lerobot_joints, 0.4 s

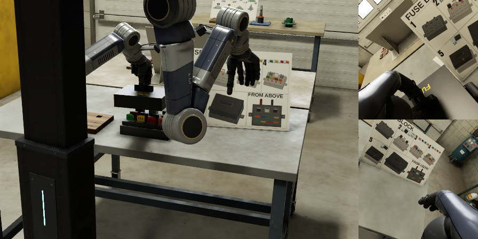R joints 95 14 -60 137 32 -106 -13, 334 -308 263, 0 0 -100, 100 0 0, 96, tips 15 -12 123, 21 106 124, 4 106 125, -13 107 122, -28 104 102. L joints -11 12 -14 103 -19 -81 32, 490 97 164, 6 1 -100, -98 -17 -6, 9, tips 15 -35 124, 24 -59 125, 7 -59 125, -10 -43 56, -22 -42 51. Torso joints 746. Base. Camera -1055 -798 680, 85 41 -34, 45 -89 3
{"right_j1.pos": 95.2, "right_j2.pos": 13.9, "right_j3.pos": -60.1, "right_j4.pos": 136.6, "right_j5.pos": 32.2, "right_j6.pos": -106.3, "right_j7.pos": -12.6, "right_grip.pos": 100, "right_thumb_x.pos": 14.9, "right_thumb_y.pos": -12.0, "right_thumb_z.pos": 123.1, "right_index_x.pos": 21.1, "right_index_y.pos": 105.7, "right_index_z.pos": 124.2, "right_middle_x.pos": 3.9, "right_middle_y.pos": 106.3, "right_middle_z.pos": 125.3, "right_ring_x.pos": -12.5, "right_ring_y.pos": 106.7, "right_ring_z.pos": 121.6, "right_little_x.pos": -28.2, "right_little_y.pos": 104.4, "right_little_z.pos": 102.2, "left_j1.pos": -10.9, "left_j2.pos": 12.4, "left_j3.pos": -13.7, "left_j4.pos": 103.1, "left_j5.pos": -19.2, "left_j6.pos": -81.2, "left_j7.pos": 32.1, "left_grip.pos": 9, "left_thumb_x.pos": 15.4, "left_thumb_y.pos": -34.7, "left_thumb_z.pos": 123.5, "left_index_x.pos": 23.6, "left_index_y.pos": -58.6, "left_index_z.pos": 125.0, "left_middle_x.pos": 6.6, "left_middle_y.pos": -58.7, "left_middle_z.pos": 125.1, "left_ring_x.pos": -10.4, "left_ring_y.pos": -43.2, "left_ring_z.pos": 55.7, "left_little_x.pos": -22.1, "left_little_y.pos": -42.1, "left_little_z.pos": 51.1, "t1.pos": 746.2, "forward.pos": 0.0, "left.pos": 0.0, "turn_left.pos": 0.0}

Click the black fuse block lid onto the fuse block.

{"right_j1.pos": 95.2, "right_j2.pos": 13.9, "right_j3.pos": -60.1, "right_j4.pos": 136.6, "right_j5.pos": 32.2, "right_j6.pos": -106.3, "right_j7.pos": -12.7, "right_grip.pos": 100, "right_thumb_x.pos": 14.9, "right_thumb_y.pos": -12.0, "right_thumb_z.pos": 123.1, "right_index_x.pos": 21.1, "right_index_y.pos": 105.6, "right_index_z.pos": 124.3, "right_middle_x.pos": 3.9, "right_middle_y.pos": 106.3, "right_middle_z.pos": 125.3, "right_ring_x.pos": -12.6, "right_ring_y.pos": 106.7, "right_ring_z.pos": 121.6, "right_little_x.pos": -28.2, "right_little_y.pos": 104.3, "right_little_z.pos": 102.2, "left_j1.pos": -15.4, "left_j2.pos": 10.8, "left_j3.pos": -16.7, "left_j4.pos": 100.0, "left_j5.pos": -23.2, "left_j6.pos": -79.8, "left_j7.pos": 40.5, "left_grip.pos": 0, "left_thumb_x.pos": 16.4, "left_thumb_y.pos": -51.4, "left_thumb_z.pos": 117.7, "left_index_x.pos": 22.6, "left_index_y.pos": -49.9, "left_index_z.pos": 122.1, "left_middle_x.pos": 6.0, "left_middle_y.pos": -50.7, "left_middle_z.pos": 121.7, "left_ring_x.pos": -10.6, "left_ring_y.pos": -43.5, "left_ring_z.pos": 55.4, "left_little_x.pos": -21.8, "left_little_y.pos": -42.1, "left_little_z.pos": 51.2, "t1.pos": 746.3, "forward.pos": 0.2, "left.pos": 0.0, "turn_left.pos": 0.0}
